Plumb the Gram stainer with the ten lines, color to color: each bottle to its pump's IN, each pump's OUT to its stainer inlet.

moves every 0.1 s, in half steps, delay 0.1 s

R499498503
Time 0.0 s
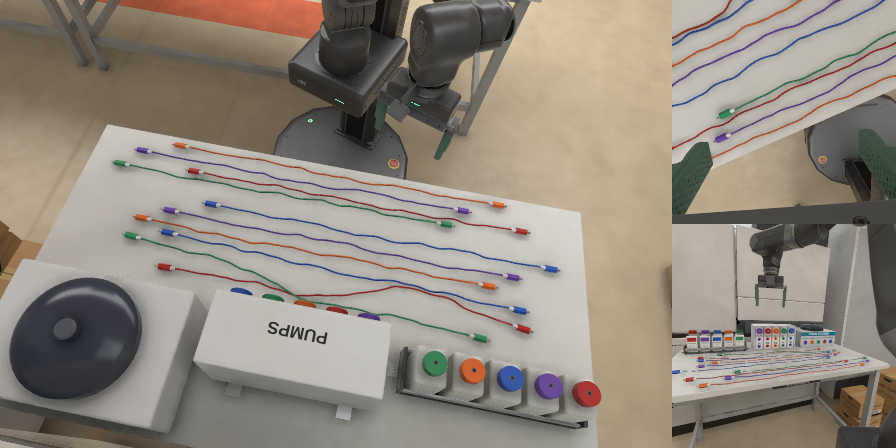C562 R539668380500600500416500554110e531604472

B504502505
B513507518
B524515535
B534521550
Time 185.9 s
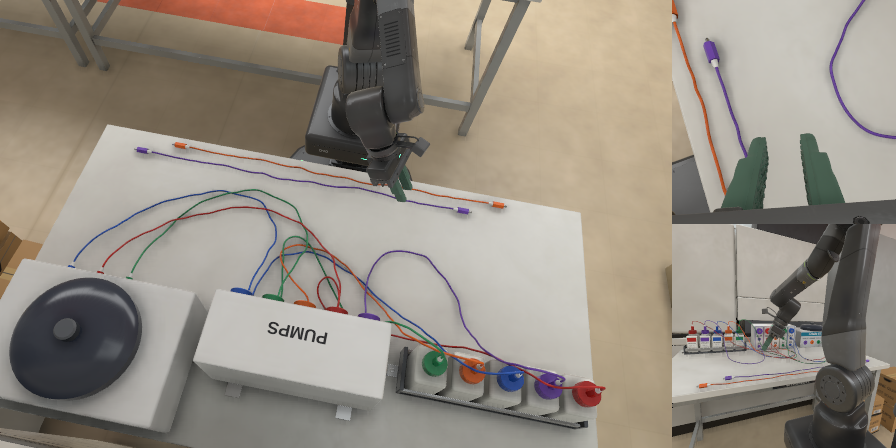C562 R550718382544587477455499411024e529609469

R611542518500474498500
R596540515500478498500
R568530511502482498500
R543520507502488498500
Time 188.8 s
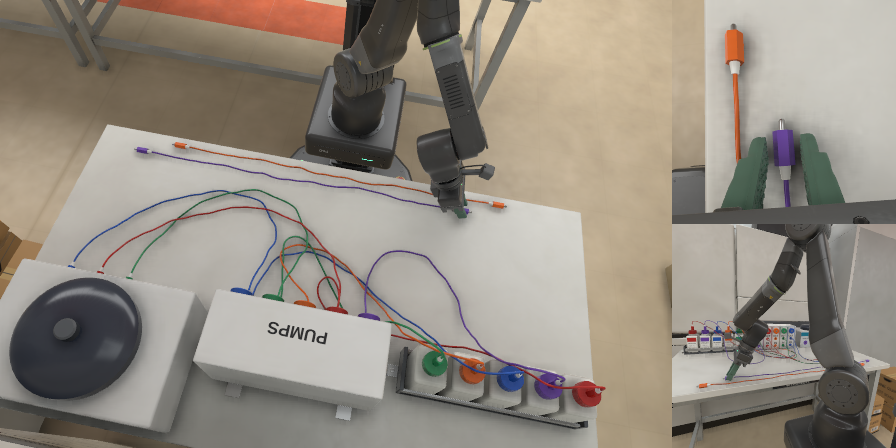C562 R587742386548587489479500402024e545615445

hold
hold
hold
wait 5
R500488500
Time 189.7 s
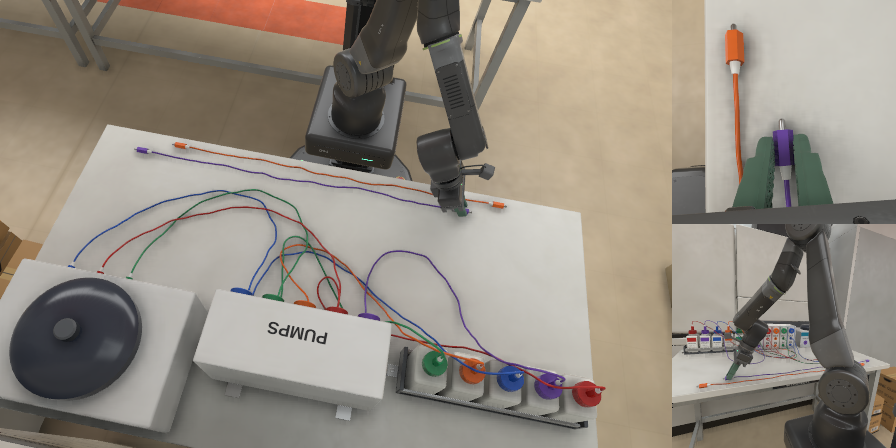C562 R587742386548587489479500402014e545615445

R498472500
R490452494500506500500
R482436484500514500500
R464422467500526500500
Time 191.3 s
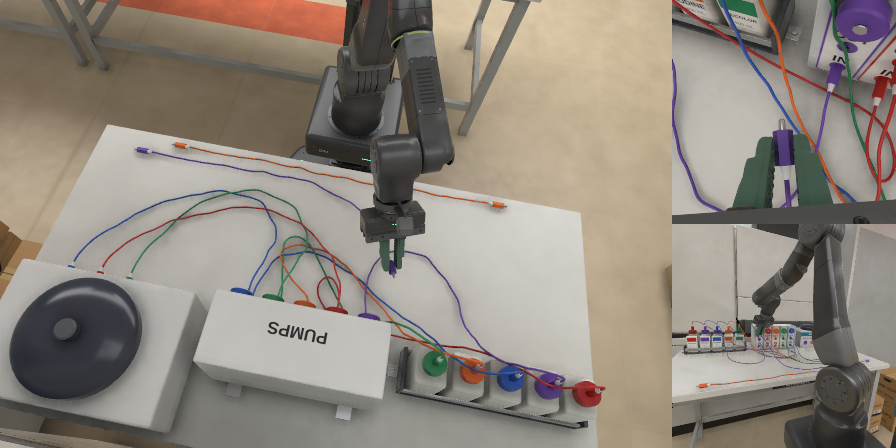C562 R529712331504587451400500492014e533615440

R440540436498548502500
R464544451498536502500
R482542465498522500500
R491530479498510500500
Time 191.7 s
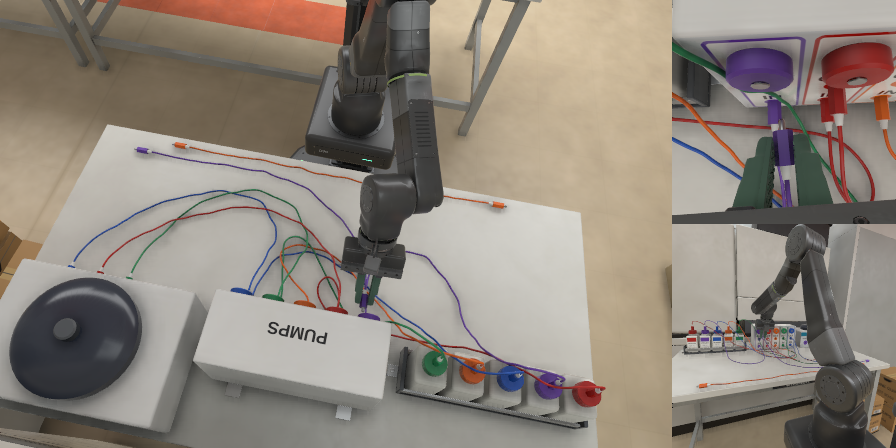C562 R520720319490587452402500520014e533621426

R495514489500504500500
R499504496
hold
hold
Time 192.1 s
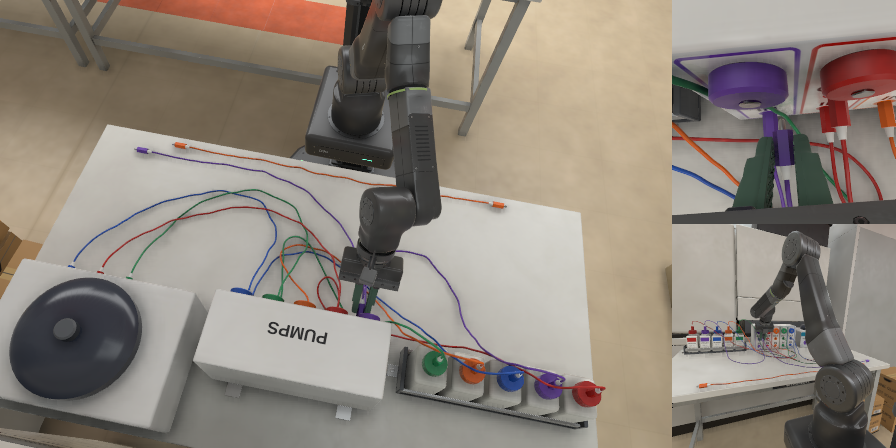C562 R520722318489587452402500522014e534622423

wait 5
R497498495
R497498486
R503500485
R509502488
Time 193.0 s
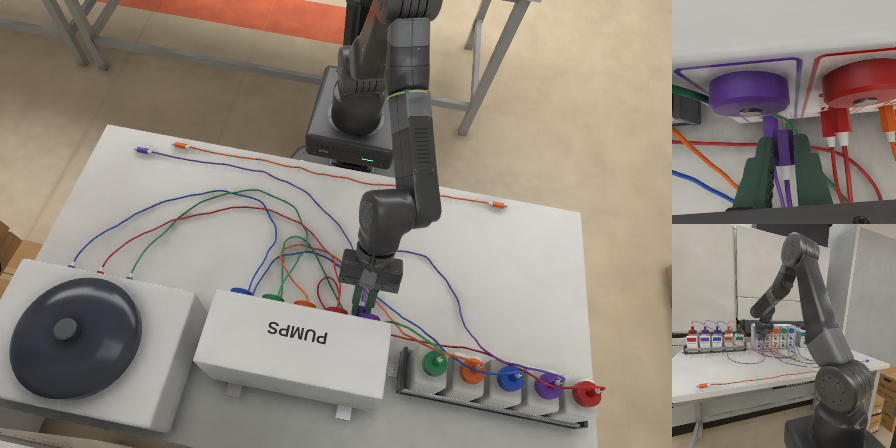C562 R519723315489587452402500522014e534624421

R520504489
R529508491
R534510494
R536508496
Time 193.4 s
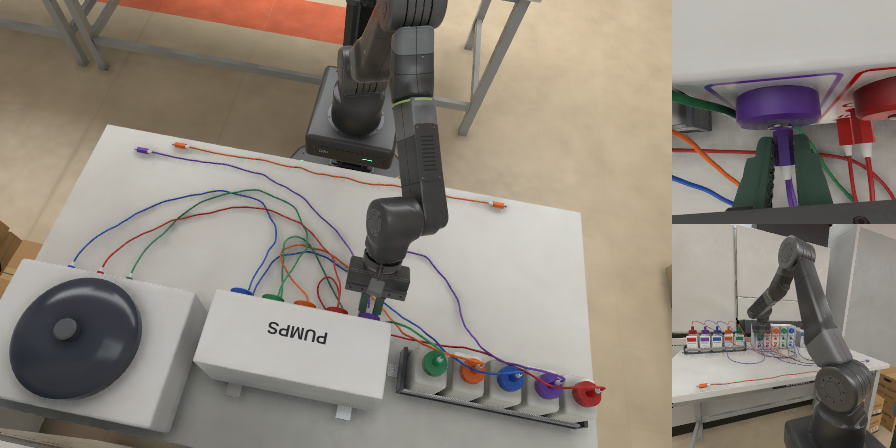C562 R524724313489587452402499522014e536625419

R534506498
R530506504
R516502515
R502498526
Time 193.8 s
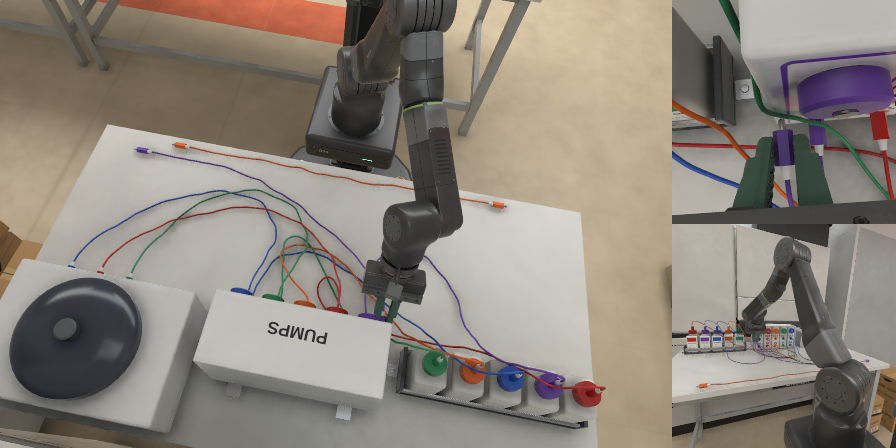C562 R531726313489587452402499522014e539625419

R483492524
R466488514
R461486507
R464488506
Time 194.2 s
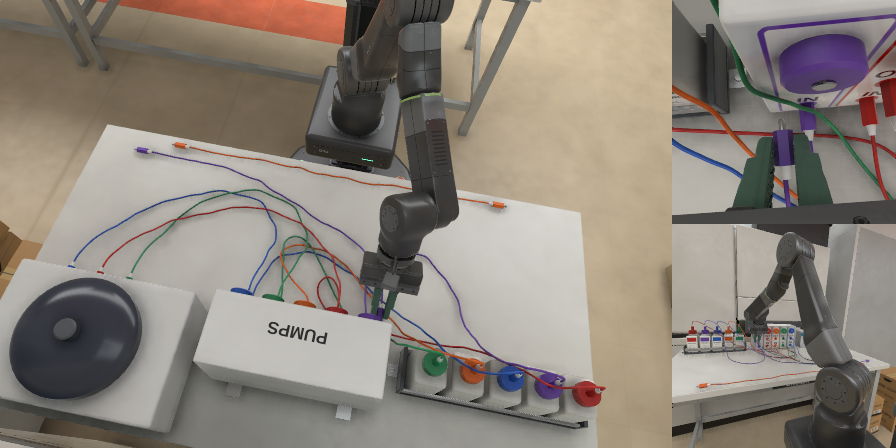C562 R527725317489587452402500521014e536623422

R479492507
hold
hold
hold
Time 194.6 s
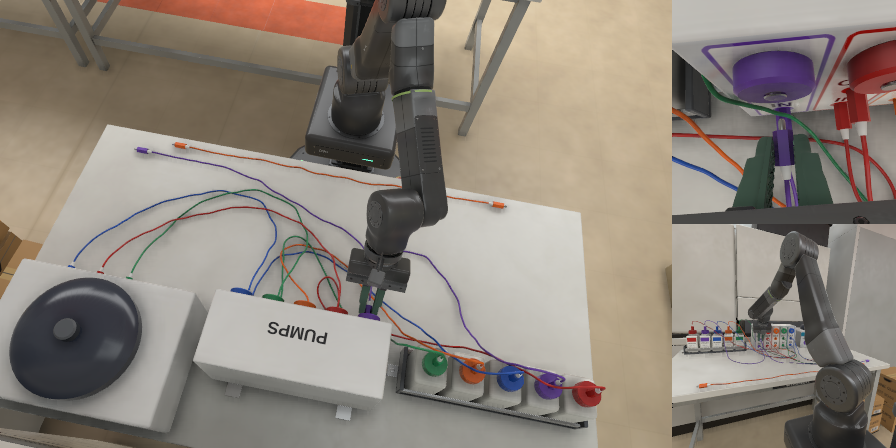C562 R523723317489587452402500522014e535623423

R498498490498500500500
R496498480
R493498479
R494498483
R496498484
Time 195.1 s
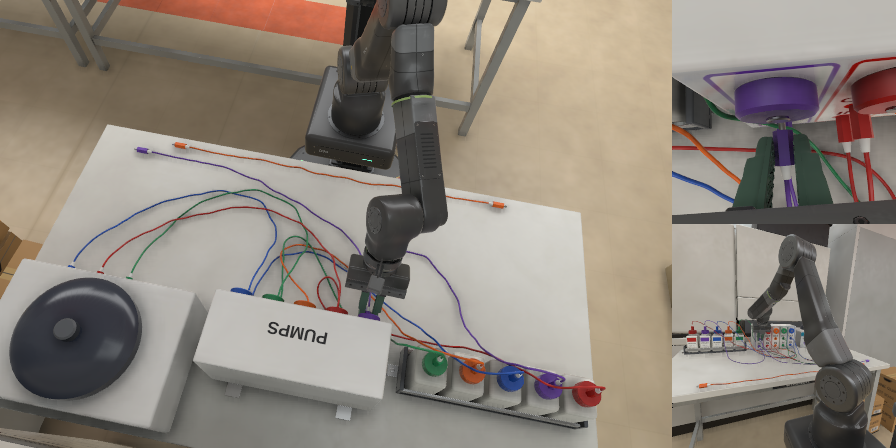C562 R522723313489587452402500522014e535625420

R496498484
R496498480
R495498477
R496498480
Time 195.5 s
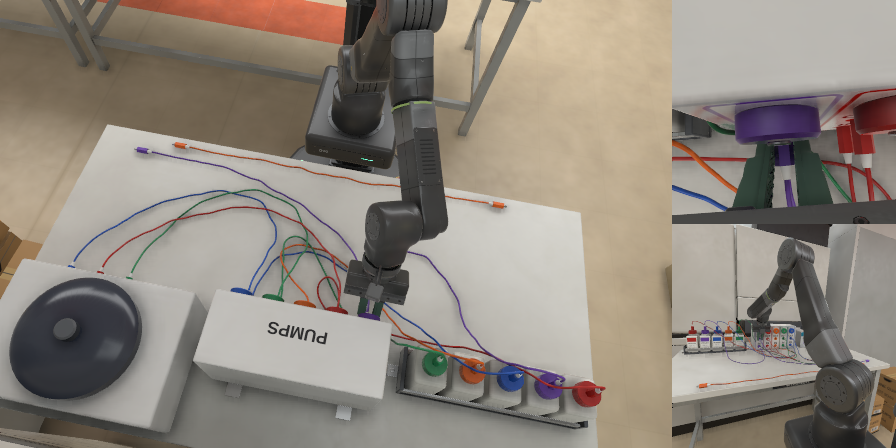C562 R522723311489588453402499522014e535626417

hold
hold
R498498492496500501500
R500498500498500500510
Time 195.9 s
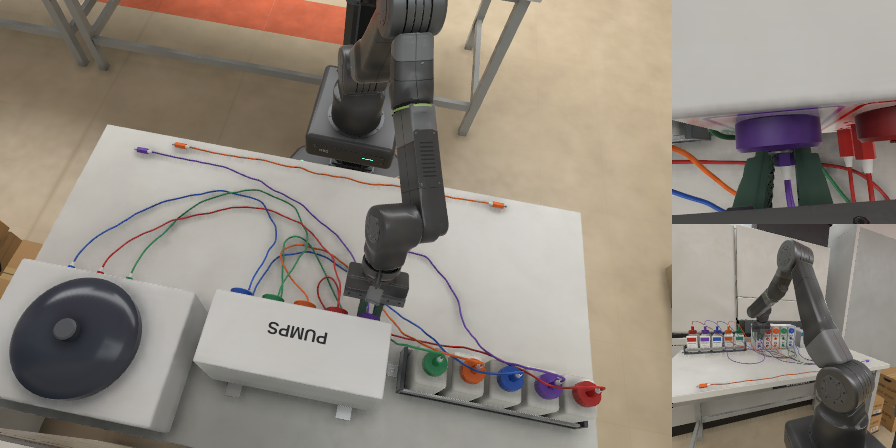C562 R522724311489588453402499522014e535626417

hold
R500498500
hold
hold
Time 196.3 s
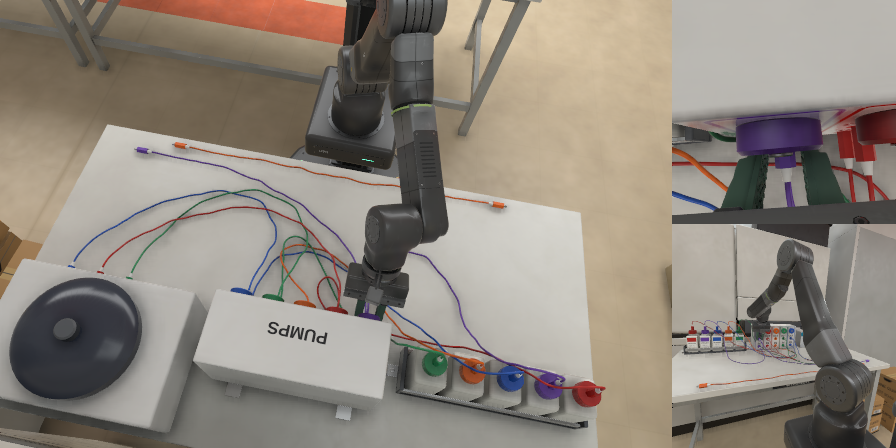C562 R522724310489588453402499522024e535626417

hold
hold
hold
R500490508
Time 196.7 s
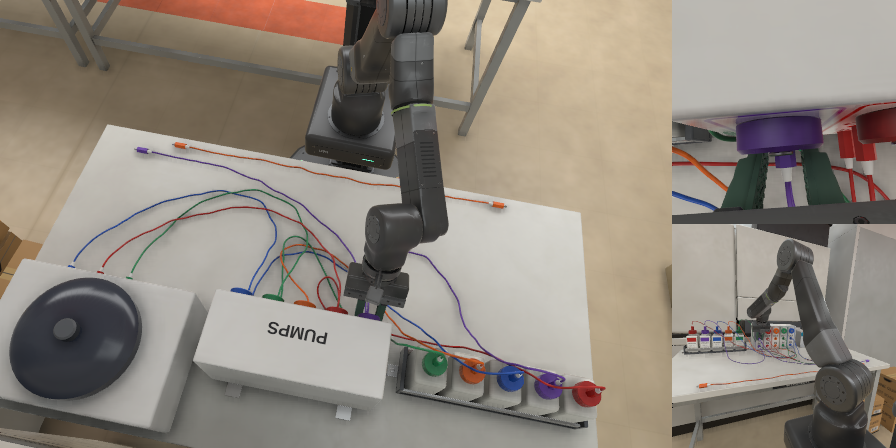C562 R522723310489587453402499522024e535626418

R502480516
R504466534500506500500
R502458553500512500500
R488460573500520500500
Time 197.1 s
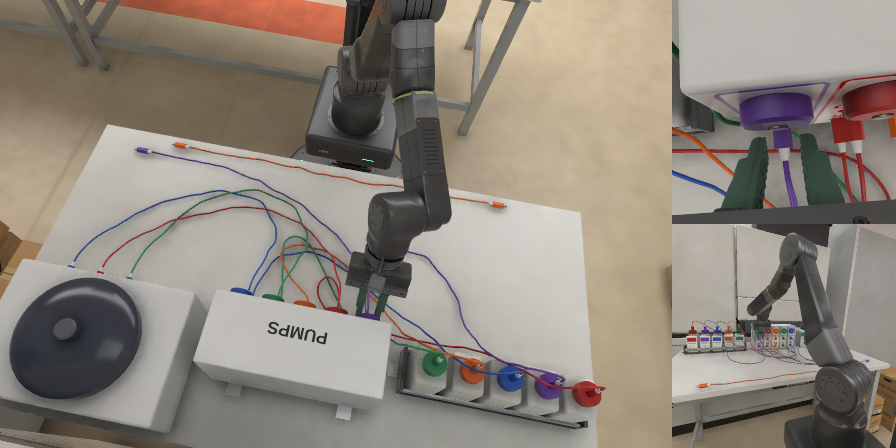C562 R522717317487587453403499526024e535622425

R466468584500526500500
R439482585500530500500
R417492584500532500500
R404500583500532500500
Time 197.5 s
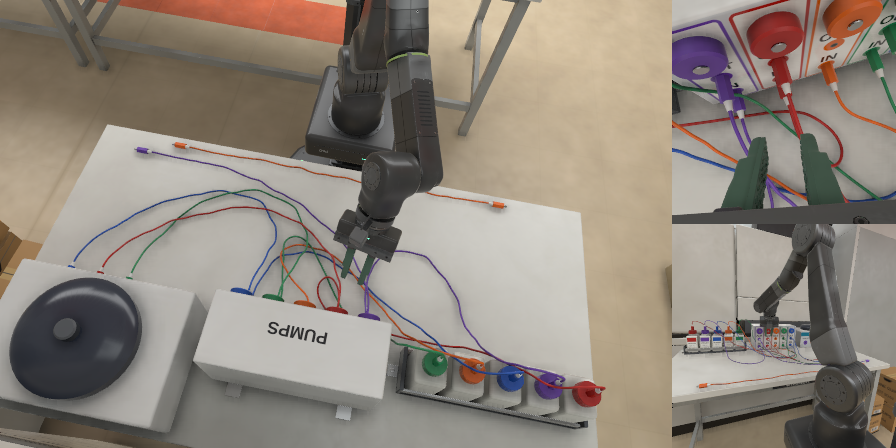C562 R510713335477587457411500546024e531615439

R398502583500534500500
R397502581500534500500
R398502583500534502500
R396504583500534502500
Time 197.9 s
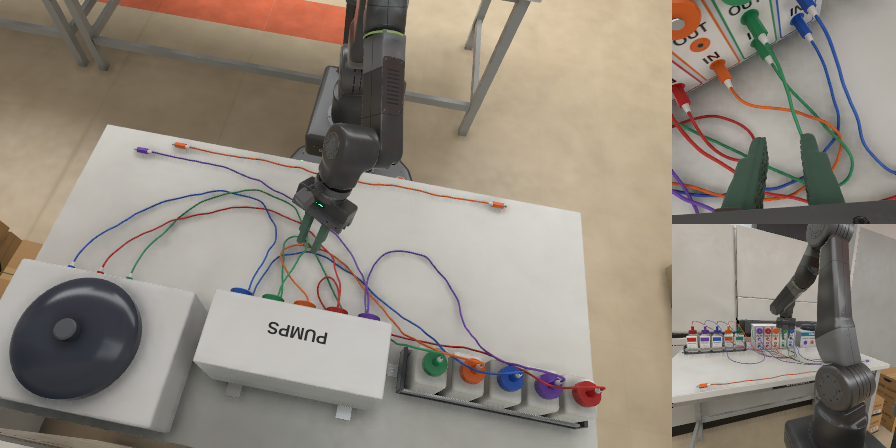C562 R488713353467587464426500567024e526612449

R396504583500532500500
R398504583500532500500
R398502583500534502500
R397502581500534502500
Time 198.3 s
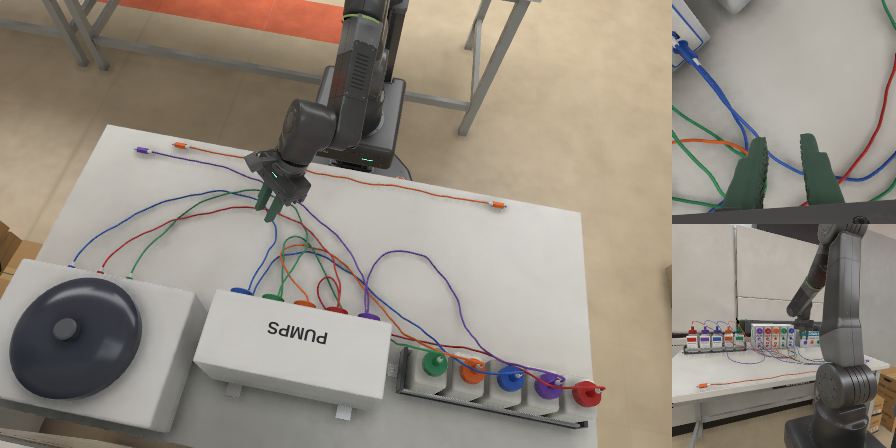C562 R468714369460587471442500581024e523611454

R397502581500534502500
R398504583500534502500
R398504583500534502500
R398502583500534502500
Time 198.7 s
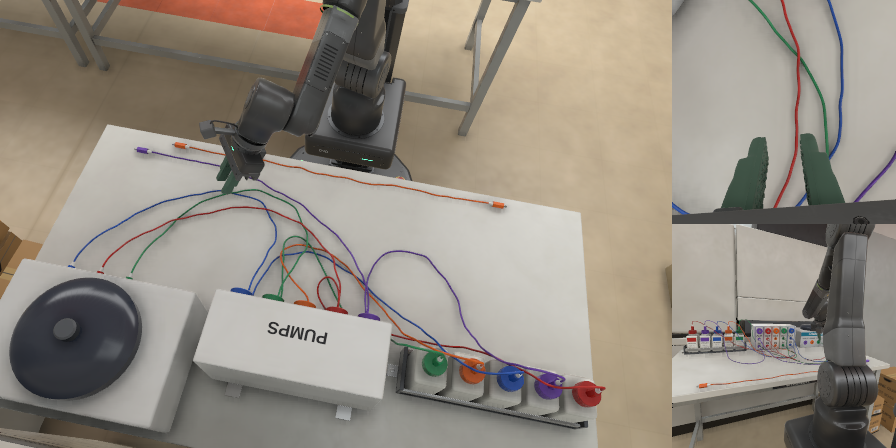C562 R443715389454587484467500595024e518611456

R398504583500534502500
R400510582500534502500
R401518580500534502500
R403528577500534502500
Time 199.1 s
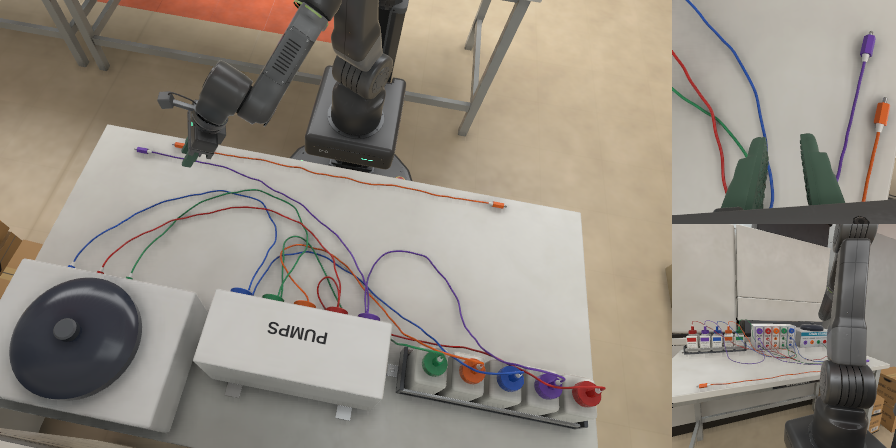C562 R423717405451587494489501599024e512612455

R407540576502532502500
R415542568502530502500
R429540557500526502500
R450528540500518502500
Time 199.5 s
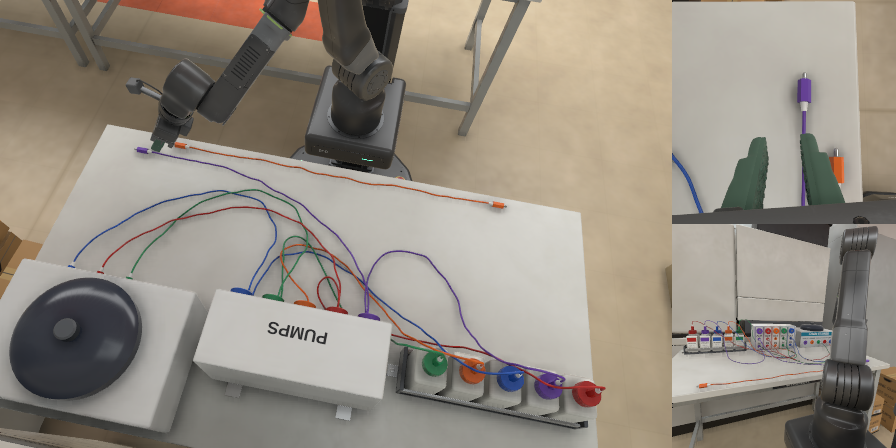C562 R402727422451587507515500599024e495618450

R469518525500512502500
R487506513
hold
hold
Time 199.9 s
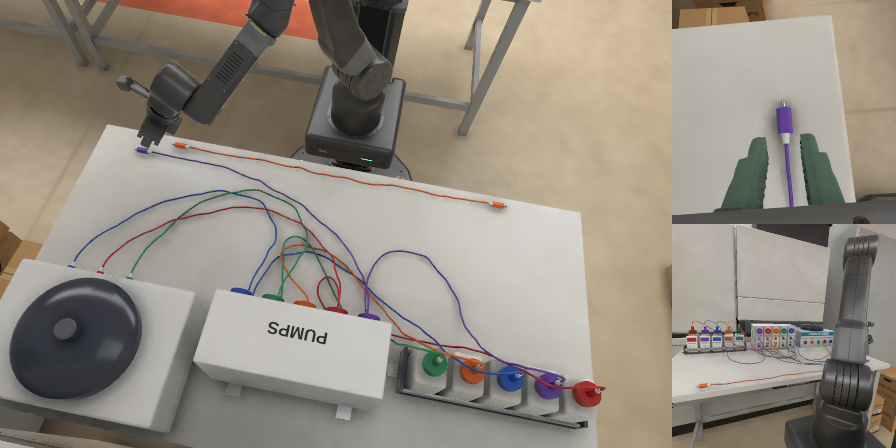C562 R398729426451586510520500598024e491619449

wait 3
R504500499
hold
R502498500
hold
